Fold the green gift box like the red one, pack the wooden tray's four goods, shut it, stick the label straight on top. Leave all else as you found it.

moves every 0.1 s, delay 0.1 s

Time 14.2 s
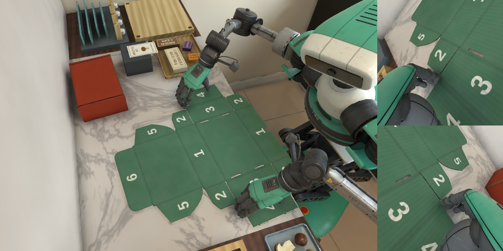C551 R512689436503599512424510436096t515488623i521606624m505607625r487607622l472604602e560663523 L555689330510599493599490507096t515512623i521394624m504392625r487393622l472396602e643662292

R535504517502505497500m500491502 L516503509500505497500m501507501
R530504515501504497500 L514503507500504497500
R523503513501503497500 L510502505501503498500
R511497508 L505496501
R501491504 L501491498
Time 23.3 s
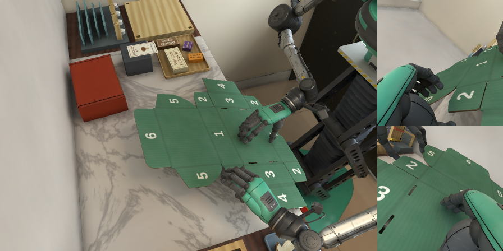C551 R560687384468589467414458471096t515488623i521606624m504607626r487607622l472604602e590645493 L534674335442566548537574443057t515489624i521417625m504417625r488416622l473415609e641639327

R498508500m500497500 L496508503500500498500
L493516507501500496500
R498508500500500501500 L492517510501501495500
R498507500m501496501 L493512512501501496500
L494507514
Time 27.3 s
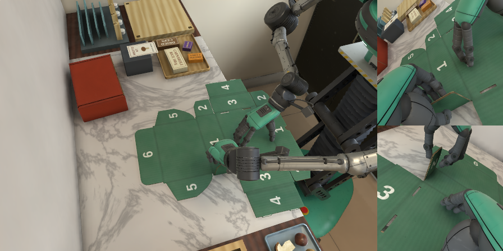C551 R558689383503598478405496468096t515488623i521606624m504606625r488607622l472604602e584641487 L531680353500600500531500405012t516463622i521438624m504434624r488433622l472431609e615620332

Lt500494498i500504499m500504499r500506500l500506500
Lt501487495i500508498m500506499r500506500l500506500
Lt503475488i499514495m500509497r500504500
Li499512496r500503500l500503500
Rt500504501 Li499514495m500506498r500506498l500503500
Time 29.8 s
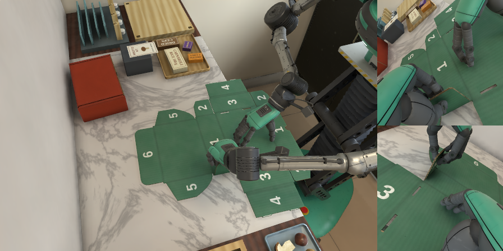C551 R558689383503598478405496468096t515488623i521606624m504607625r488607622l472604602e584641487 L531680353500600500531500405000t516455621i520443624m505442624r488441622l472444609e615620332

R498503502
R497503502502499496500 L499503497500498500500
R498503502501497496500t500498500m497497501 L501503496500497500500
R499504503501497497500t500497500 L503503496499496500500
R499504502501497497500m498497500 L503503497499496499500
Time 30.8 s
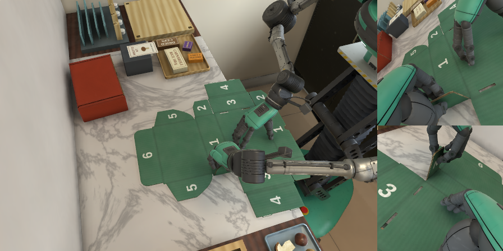C551 R558688383506598479408497462096t515488623i521606624m502606625r488607622l472604602e584640489 L531680351499600500537500407000t515456621i519444624m505442624r488440622l472444609e619621329

Rm501499502
hold
Rt499499500 Lt504476487r500505498
R500512501 L502503499499500500500
R500514501m501499502 L504502502498502505500
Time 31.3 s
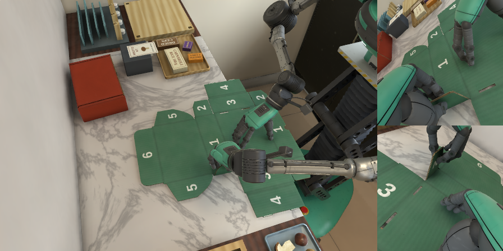C551 R557689383504598479407496462096t515488623i521606624m503605625r488607622l472604602e584640489 L532680351498600500537500407000t515456621i519444624m505442624r487440622l472444609e619621328

R501516501 L507501505497505510500
L509500508496507514500
Rm501501502 L510500508495507516500e526505481
L511501507495505516500e528504481
L511501505496503517500e530505482
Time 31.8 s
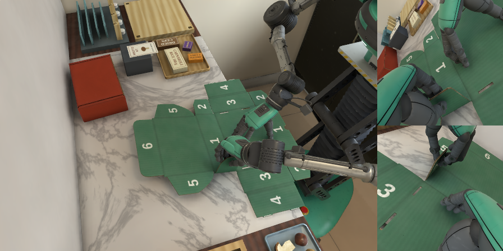C551 R557689383504598479407495463096t515487623i521606624m503605625r488607622l472604602e584640489 L535679354473596492527500404000t515455621i519443624m505442624r487441621l472444609e631624320

Rm501502502 L513502504496502517500
L514502503496501518500
Rt499501500 L514503503496500518500
Rt499502500m502503502 L513505503497500518500t505478488i501517493r500503499
R501516501 L513506503497500518500
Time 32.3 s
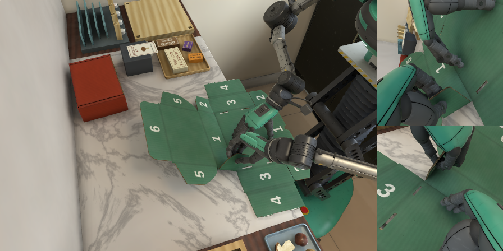C551 R557689383504598479407496463096t515487622i521606624m503605625r488607622l472604602e584641488 L540678356442580485526500403000t515455621i520443624m505442624r487441621l472444609e648626313

Rt499502501m502503503 L513507502496500518500
L513509502496500518500
L513510501496499518500
Rm502503501 L512510501496499516500
L511511501497500513500
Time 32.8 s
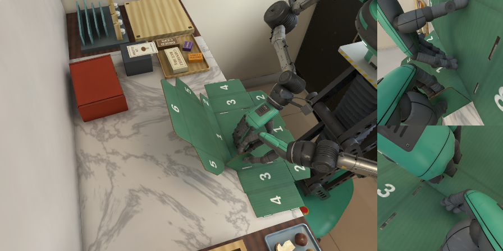C551 R558689383503598478407495463096t515488623i521606624m504606626r488607622l472604602e584641489 L546679358419555479526500403000t516455621i522444625m505442624r487441622l472444609e662630312

Rm502503501 L511513501498500508500
L512515501499500503500
Rm502504501 L512518501
L509518500
Rt498501500 L505514499
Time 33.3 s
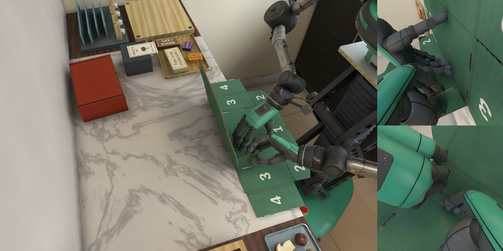C551 R558689384503598479407495463096t515488623i521606624m504606626r488607622l472604602e584641488 L551683360414547478524500403000t515455621i522443625m505443623r487442621l472444609e669633314

L500509498501499496500
Rt498500500m502503500 L495504498502500491500
L492500498503500485500t506477488r501501500
L491498497504500481500
L490498497505501479500
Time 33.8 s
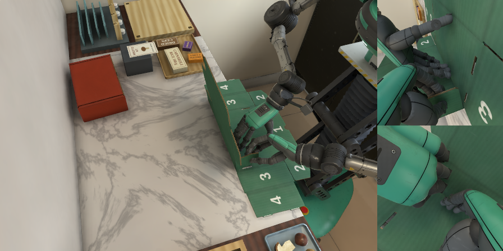C551 R558689383504598479407496463096t515488623i521606624m504606625r488607622l472604602e584641488 L550682360423560480525500403000t516455621i523443625m505443623r488442621l472444609e663629311

L490498496505501479500
L489498496504501479500i497518491m499506498
L489499497504501478500
Rm501504502 L489499497505500478500
L488499496505500479500
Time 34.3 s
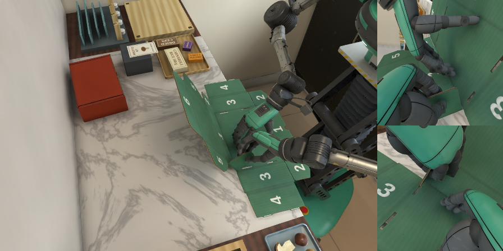C551 R558689383504598479407496463096t515488623i521606624m504606625r488607622l472604602e584641488 L546679358449585487526500403000t514454621i517443624m503443623r488442621l472444609e649624311

L487499496505501480500
L487500496504501480500
L487501497504500480500i503519491
L489502497504500482500
L491502497503500486500t505484492i503516493m501504499
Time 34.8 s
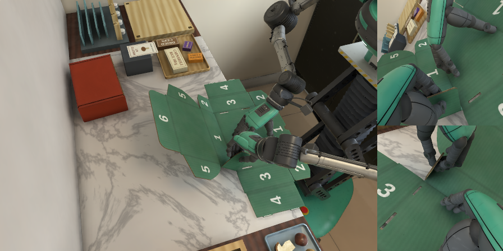C551 R558689383503598479407495463096t515488623i521606624m504606625r488607622l472604602e584641488 L541678357479598495525500403000t514454621i516443624m503443623r488442621l472444609e633623318

L495502498502500492500t502495498i501504499m500501500
Lt500501500i500499500m500499500r500499500l500499500
Rm502505501 Lt500501500i499499500m500499500r500498500l500498500
Rt499501500 Lt500502500i500499500m500498500r500497500l500497500
Lt501502500i500498500m500498500r500497500l500497500
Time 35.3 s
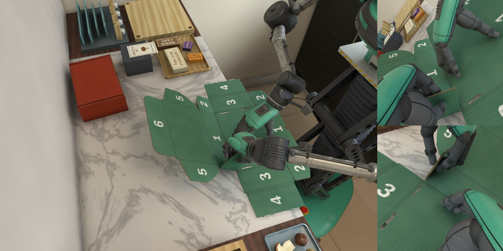C551 R558689383503598479407495463096t515488623i521606624m504606625r488607622l472604602e584641488 L540678357486599496526500403002t513457621i516440625m503441624r488441621l472442609e630622320

Lm500499500
Rt499502500m502505501 Li500500499m500501500
Li500501500
Rt499503501 Li500501500
hold
Rt499504501
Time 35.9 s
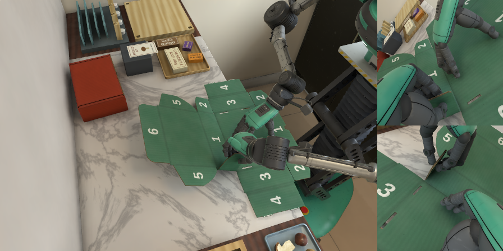C551 R558689383504598479407496463096t515488623i521606624m504606625r488607622l472604602e584641488 L540678357486599496526500403003t514458621i516440625m503441624r488439621l472440609e630622320

Rt499504501
R500514501t499505501 L498499499t500505501i500497500m500497500r500496500l500496500
R500505501e495496501 L502486499t500515503i502490501m500490501r500490500l499488500
R499496501502497495500t499509503i500497501m501498501r500497500l500498501 L507474499t500521503i502485501m500486501r500487500l499484501
R496493503501492496500t500505501i500495501m499493500r500495500l500497502 L514474498503498501500t501523502i503482500m501485501r500488500l501483501
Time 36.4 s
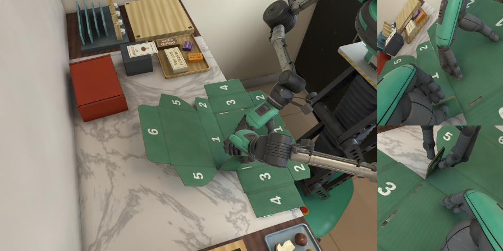C551 R558688384506598480408498462096t514493624i521605624m505609626r488606622l472604603e583640489 L542672357486599497526500403026t514471624i518431625m503432625r488429621l471429610e632621317

R496493507500486498500m499492499r500495500 L522481497507495502500t501517501i503486500m501486501r500488500l501489500
R496496512500480499500i500496500r500495500 L534494495513490505500t501510500i502492500r500491500l501491499
R496498515500475499500t500499500m500496500r500497500l500497501 L543505492519486507500t500505500m500495500
R494499517500473500500t500508501i500495501m500498500 L548511489522483508500
R494499516499473500500t500499500i500499500m500498500 L547512489522483508500e571487485
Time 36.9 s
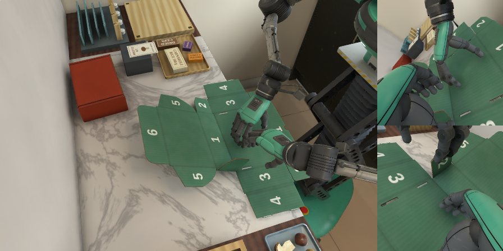C551 R556686390514598485429499430087t515497625i521598625m504600625r488599622l472599605e579631499 L560669355473595518543528414057t515489624i520417625m504418625r488417621l473415609e660620307

R494499513499477500500i500501500l501498501 L541511490520485507500e557482491
R495499511499482500500t500496499 L534510491516487506500e544485497
R496499510500485500500i500501500 L530510492514488505500e537491501
R496500508500487500500 L528511492514489505500e534497505
R498501505500490500500 L527512492513489505500e534506511
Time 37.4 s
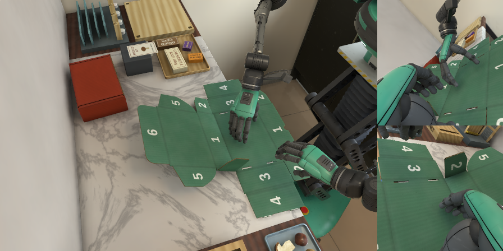C551 R553686396518598489456498410088t515495624i521599625m504599625r488599622l473597606e575623504 L578674352456582536555556438057t515489624i520417625m504417625r488417621l473414609e684614305

R499500504500491500500l500501500 L526511492513489506500e539518520
R499502504500493500500 L524517492511490505500e538530529
R499506503500496500500l499502499 L519532493507493503500e528539535
R499510502 L512542497503496501500e515542536
R500513501 L505541501e504538533
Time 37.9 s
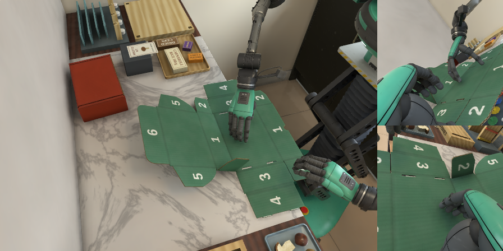C551 R553688397519598490465497406088t515495624i521599625m504599625r488599622l473597606e575622504 L589686351445572542557569456057t515489624i520417625m504417625r488417621l473414609e700629321

R500512501 L501532502e498528524
R501512502 L499517501500500500500
hold
Rm498502501
hold
hold
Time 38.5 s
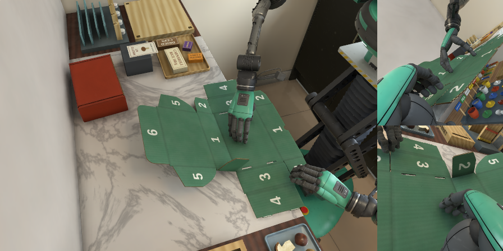C551 R552688397518598490466496406089t515494624i521599625m505597624r488599622l473596606e575623503 L589694351445572542557569456057t515489624i520417625m504417625r488417621l473414609e699637327

Rm498503502
Rt499502501 L500499500
Rm498504502
L500499500
Rm497504501
Rm497505501
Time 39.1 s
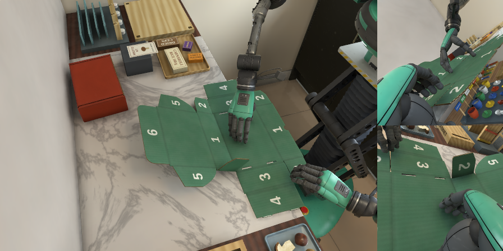C551 R552688397518598489466496406088t515495625i521599625m504597625r488599622l473596606e575623504 L590694352445572542557569456057t515489624i520417625m504417625r488417621l473414609e700637327

hold
L497503508e500506507
L495506519e502514518
Rm498506501 L494500522e503513517
Rt500502500 L494489516500501499500e503503505
R500513502 L496479507499502499500e503492492
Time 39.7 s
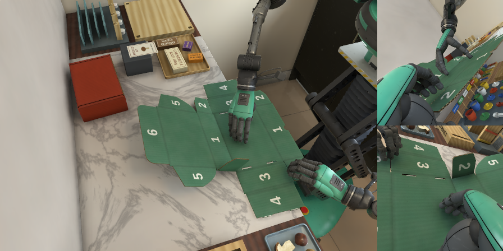C551 R552688397518598489466496406088t515495625i521599625m504597626r488599622l473597606e575623504 L588694359445572542557569456057t515489624i520417625m504417625r488417621l473414609e701641332

Rm497506500 L497473502499503498500e502484484
L495472505498505497500e497480477
Rm497507500 L493473511497507496500e489478471
Rt500502500 L491477519495509494500e480477468
L489482525493510493500
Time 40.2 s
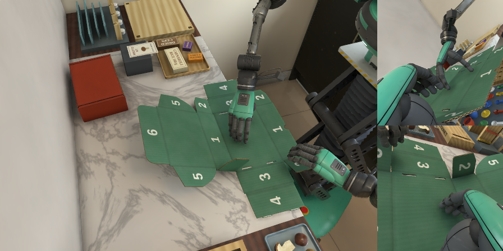C551 R552688397518598489466496406088t515495624i521599625m504597625r488599622l472597606e575623503 L586680364453577543556564448058t515490624i520417625m504417625r488417621l473414609e697630319

Rm497508500 L488488529492509492500
Rl500502499 L489494530492508492500t500498500
L490500530492507492500t500497500
Rm498507501 L490505530492506493500
Rt500503501 L491510527492505494500
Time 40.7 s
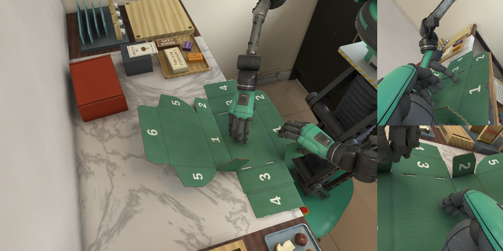C551 R552688397518598489466496406089t515494624i521599625m503599625r488599622l473597606e575623503 L582677378471589536556546431059t514491624i520417625m504417625r488417621l473414609e678624309

L492515524493505495500t501496500
L494518518495504496500
L495518511497502497500
L497508503498501499500
L500495495
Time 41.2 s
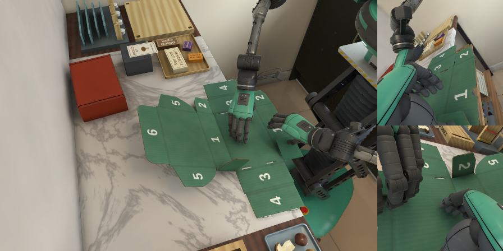C551 R552688397518598489466496406089t515495624i521599625m504599625r488599622l473597606e575623503 L580686387480594529554535424056t515488624i520417625m504417625r488417621l473414609e669631312

L502477487499500500500
L504463479500500499500t500501500
Rt499503501 L504464470503499502500t500502500
Rm499506501 L505475462508496505500
R501513502 L505489458512494508500
